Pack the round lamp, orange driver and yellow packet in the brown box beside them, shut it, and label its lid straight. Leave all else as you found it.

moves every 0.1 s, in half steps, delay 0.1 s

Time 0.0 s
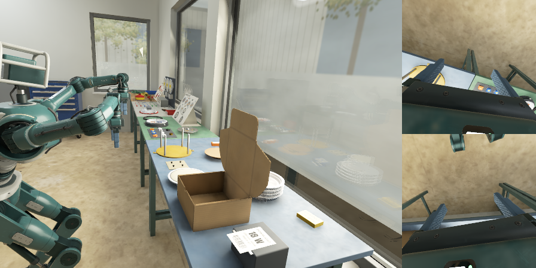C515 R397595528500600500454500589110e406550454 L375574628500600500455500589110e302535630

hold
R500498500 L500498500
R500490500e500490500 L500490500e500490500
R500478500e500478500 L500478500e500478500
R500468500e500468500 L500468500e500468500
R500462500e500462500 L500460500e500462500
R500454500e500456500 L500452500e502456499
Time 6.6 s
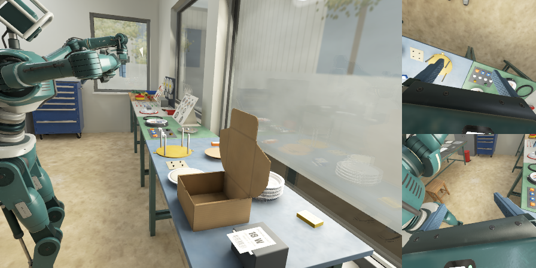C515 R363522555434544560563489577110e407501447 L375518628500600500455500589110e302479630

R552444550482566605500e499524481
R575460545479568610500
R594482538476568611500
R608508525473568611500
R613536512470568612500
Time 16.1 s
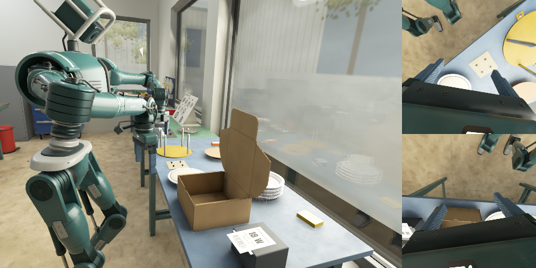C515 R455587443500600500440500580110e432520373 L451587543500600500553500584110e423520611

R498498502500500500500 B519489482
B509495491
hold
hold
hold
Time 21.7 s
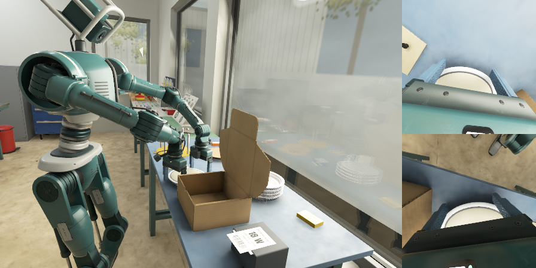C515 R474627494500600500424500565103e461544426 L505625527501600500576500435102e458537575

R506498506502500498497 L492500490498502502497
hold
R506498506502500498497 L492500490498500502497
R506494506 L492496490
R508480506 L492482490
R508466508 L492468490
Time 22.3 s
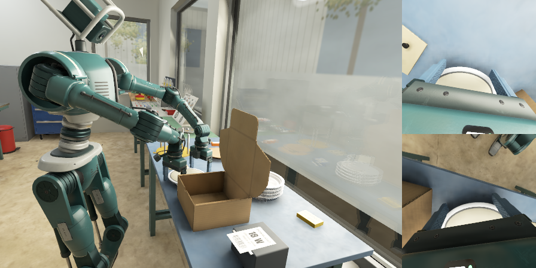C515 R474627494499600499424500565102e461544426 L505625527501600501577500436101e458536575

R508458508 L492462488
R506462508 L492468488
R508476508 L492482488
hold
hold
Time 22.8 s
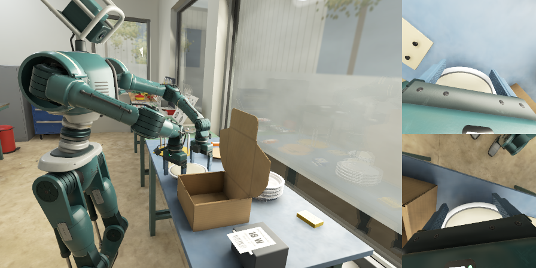C515 R474620494499600499424500565102e462540425 L505618527501600501576500435101e458533578

R495470518502500498497 L482474497496502504497
R485444528 L470448507e489466534
R479424533 L464430515
R479420531504498498500e512458510 L462426515498498502500
R492422512504490498497 L466428503498492502500
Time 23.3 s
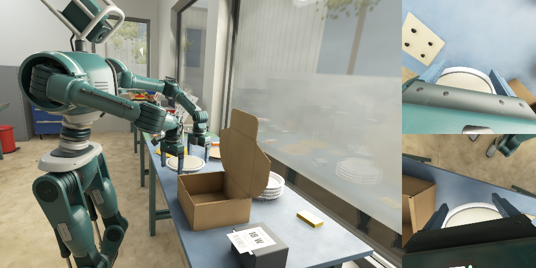C515 R470610498499600499424500565102e463537426 L500607531501600501576500435101e455527584

R508432488502482498500 L472436487498484504497
R527452465502476498497 L485456468496476504500
R542474451504472498500 L495476454496474502497
R548488443504472498497 L502492446498474502497
R552492444504472498497 L504496444498474502497
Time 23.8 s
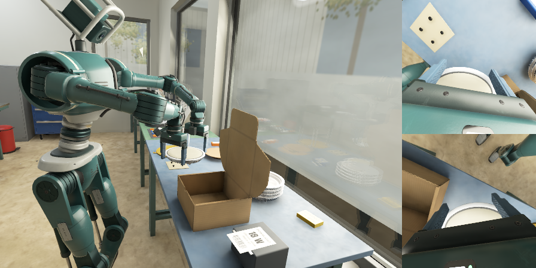C515 R474598489499600499413500549100e465528418 L498596528501600501587500451099e454522587

R552494444502472498497 L502498442496472502500
R552494446502472498497 L502498442496472500497
R552496446504472498497e491486460 L504498440496474500500e523500459
R552496448504472498497 L504496438496474500497
R552494448502472498497 L504496438496474500500
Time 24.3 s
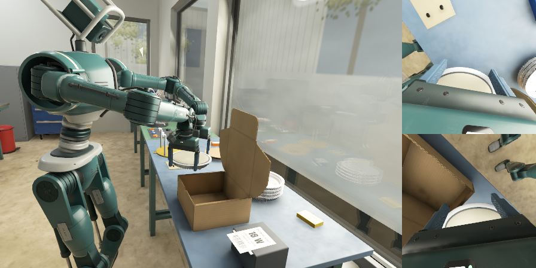C515 R487598473499600499403500526098e462526405 L500596516500600502597500475098e460523577

R550494450502472498497 L504496436496474500497
R550494452502472498497 L504496436496474500500
R550496452504472498497 L506496434496472500497
R549496454502472500497 L506496434496472500500
R547496453502472500497 L506496434496474500497
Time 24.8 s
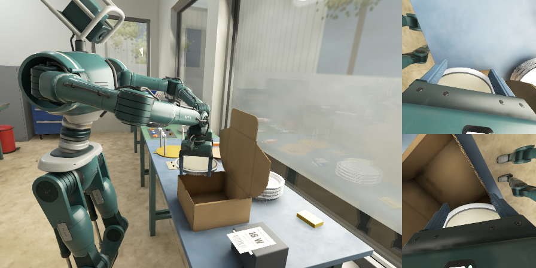C515 R498598459500600499400500503096e460524397 L501596504500600502600500498096e464524566

R547496455502472500497 L506496434496474498497e514500446
R547498455502472498497 L506496432496472498497e512500444
R547498457502472498497 L508494430496472498497e510504440
R545496461502472500497 L508494432496474500497e508502440
R537498469502474500497 L508496440496476500497
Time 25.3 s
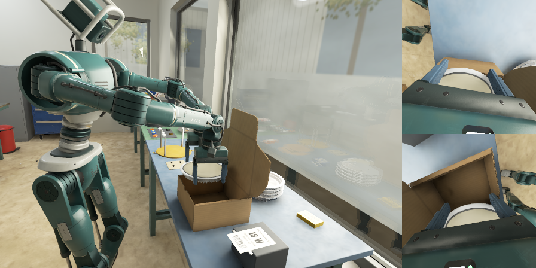C515 R513598443500600499403500475092e459524395 L503596487500600501597500525092e467525552

R529498479502480500497 L508496450498482498497
R514498492502488500497 L505494468498490498497
R502498504502494500497 L503494482496496498497
R496498512504498500497 L502496490496498498497
R496498512504498502497 L502496492496500498497
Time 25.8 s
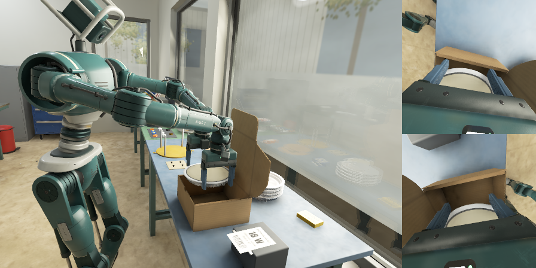C515 R518598437501600499407500464089e459525395 L504596480499600501593500536089e468526543

L502496490496500498497
R496498512502498500497 L502496490496500498497
L502496492496500498497
R494498514502498500497
L502496492498500500497
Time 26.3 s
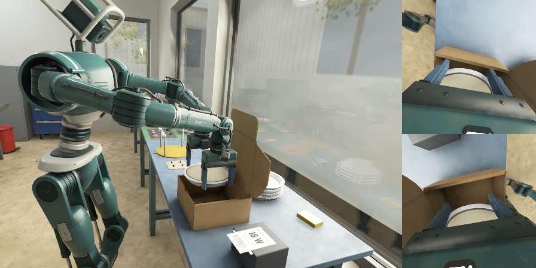C515 R518598437501600499407500464087e459525395 L504596480500600501593500536088e468526544

R496498514504498502497
L502494490496500500497
R494498514502498502497 L502494490
L502496490496500498497
R496498514504498500497
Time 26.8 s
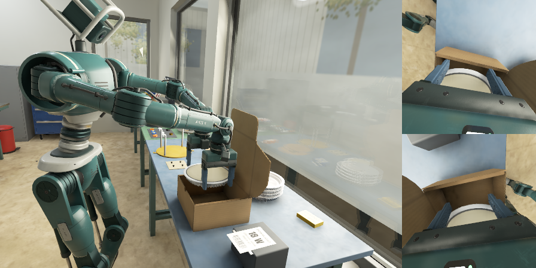C515 R518598437500600499406500465086e459525395 L504596480499600501593501536086e468526543

L502496490496500498497
R494498514504498502497 L502494490
L502494490496500498497
R494498516502498500497
R496498514 L504496488
R500498504 L509494480
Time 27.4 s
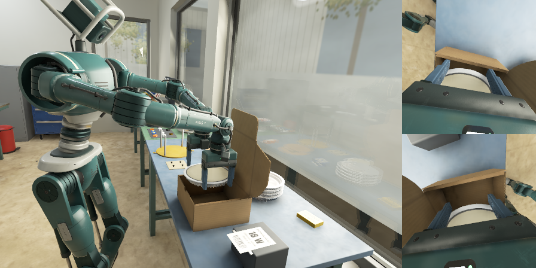C515 R518598437500600499406500465085e459525395 L504596480499600501593500536085e468526544

R504498496504498502500 L513494470
R506498490e498494498 L513494466
R506498492 L513496466
R502498500
L504494484
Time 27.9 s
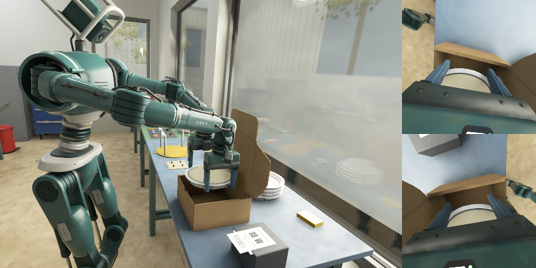C515 R521598433501600499406500465084e459524395 L506596476499600501593500536085e468526538

hold
hold
R501512518502500500500 L512510492496502498500
R507528520502502500500 L522524497
R505540520 L518536497496502500500
R500544516504500502500 L508540490
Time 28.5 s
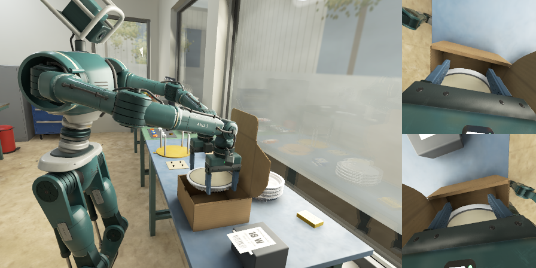C515 R522601433501600499406500466084e459526397 L508599476499600501594500535085e467528536

R496550516 L502546488
R496552516 L500550488
R496558516 L502554488
R496560516 L502556488
R496558516 L502552488
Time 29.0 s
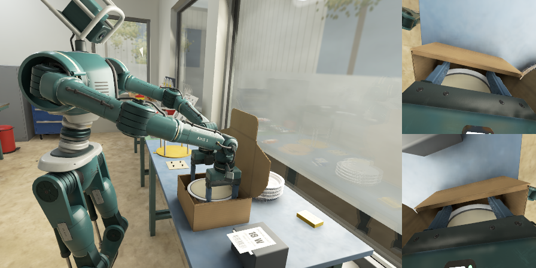C515 R523614433500600499406500466084e459534401 L509612476499600501594501534084e465536533

R496550516 L500546488
R496538516 L500534488
R496526516 L502522488
R496512516 L502510488
hold
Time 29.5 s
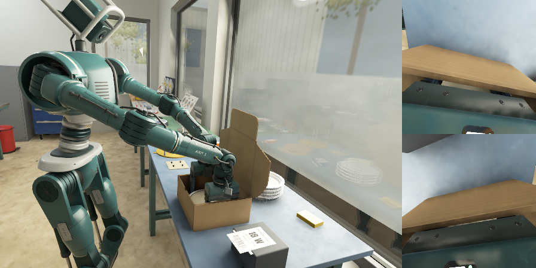C515 R523625433500600499406500466084e459541407 L509623476499600501594501534084e462543528

R496500516
hold
R496500514504498500526 L502498490496500498526
R498500510 L500498496e506492506
R500500504e504494502 L498498500
R502500496 L498498506
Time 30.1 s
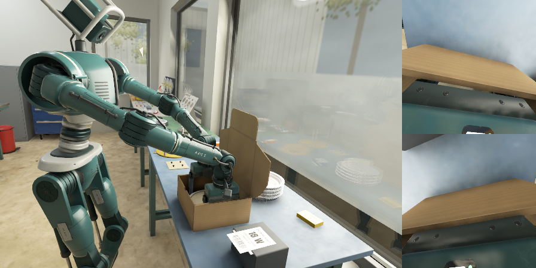C515 R522627434501600500406501466101e459541407 L509624476500600500594500534099e463542528

R502494496 L498496504
R500466500 L500470502
R500434500 L502440500
R500410498 L502416502
R498404498500502502465 L500408502500500500460
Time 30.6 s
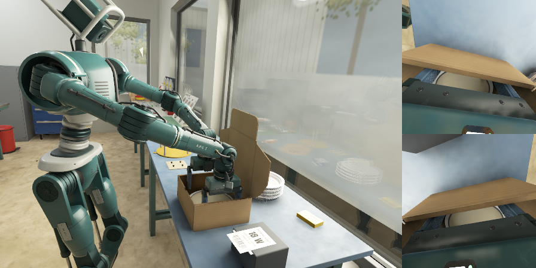C515 R523617433501600500406501466110e459536403 L509616477500600499594500534110e465538533

R490408488502508500500 L496408512500496500460
R481422475504514500500e484452443 L489416526500492500462e510448554
R469452455504526498500 L474444557498484498500e505458586
R462478441506534498500 L463472585496476496500
R456492433508538498500 L457488599496470494500
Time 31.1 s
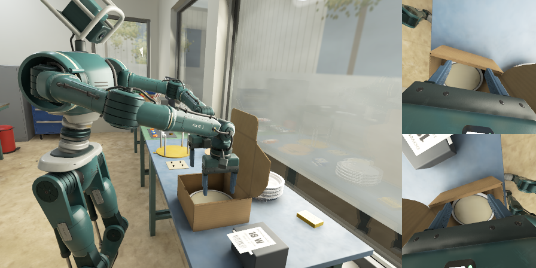C515 R518598426502600502402503479078e456524389 L505596485502600498591499542073e468526547

R456492433508538498500 L457488599496470494500
R454494433508538496500 L455490601496470494500
R456492433508538496500 L457490601496470496500e455482607
R456492435508538498500 L459490601496470496500
R456492435508538498500 L463488601496470494500
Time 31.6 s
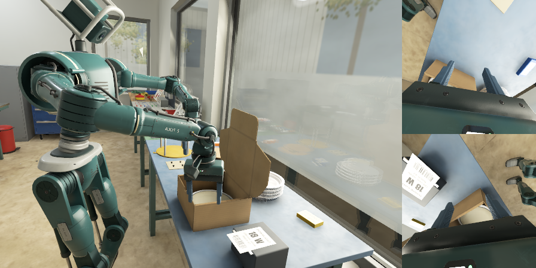C515 R506596409507599508401506515075e440523370 L493592511509599495576496565066e459522578

R456492433508538496500 L481490603496470494500
R456490433508538496500 L503488606496470494500
R456492433508540498500 L525490605496470496500
R458494433508538498500 L539490601496470496500
R458494431508538498500 L547492600496470494500e455492537
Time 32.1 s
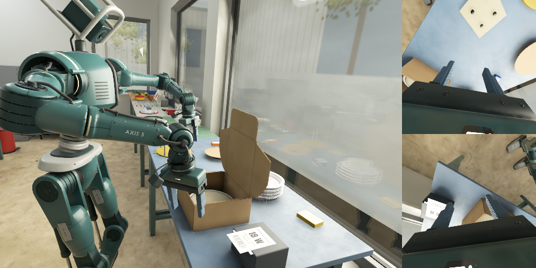C515 R496594393513598512411506546075e422521357 L492589536515599495557496582066e442520600

R456492431506538496500 L547492599496470494500e459492531
R456490433506538496500 L547490599496470494500e465492525
R456492433508538496500 L545490601496472494500e471494519
R458492431508538498500 L547490601496472492500
R458492431508538498500 L547490599496470494500
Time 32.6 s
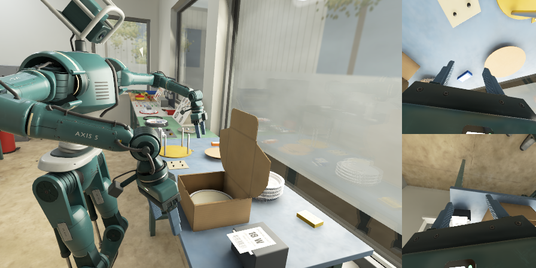C515 R483592373521597512436504576075e403518351 L505586566523597496530497595066e432518608

R456492433508538496500 L547492599496470494500
R458492433506538496500 L545490597496472494500
R462492441506534498500 L537492585496476494500
R469494453506526498500 L530494567498480494500
R483498473502514498500 L519498539500488496500
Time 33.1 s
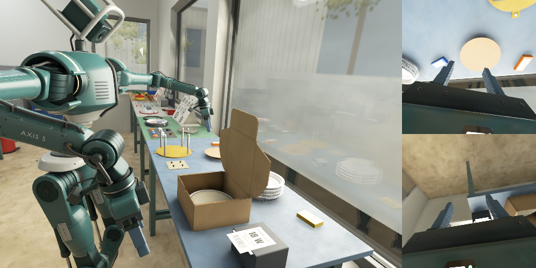C515 R473589356527596510464500593075e387515350 L516584590528596498506500600066e429519609

R494500490 L508498512
hold
hold
hold
B501504502
B505510504
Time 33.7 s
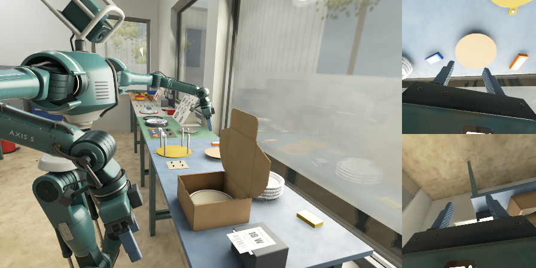C515 R471589354528595510468500595075e384515350 L518584593530595499502500600066e429519609

B509517507
B512524510
B514529512
B516533514
B518534514
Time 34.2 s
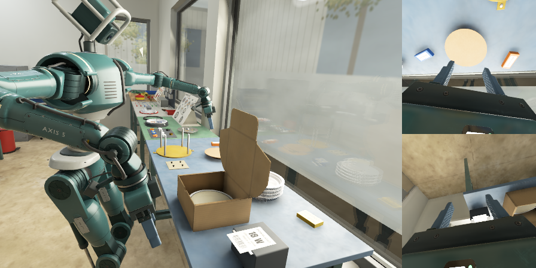C515 R480589366528595510465500594075e392515360 L520584607530595500499500600066e431519620

B518535515
B517533514
B515530513
B513526511
B510520508
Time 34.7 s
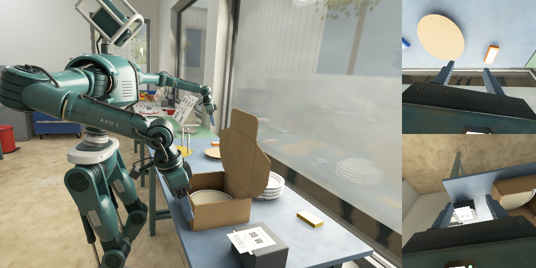C515 R495589389527595512460500592075e408515378 L522584632530595502494500600066e433519640

B506513505
B503506503
hold
hold
hold
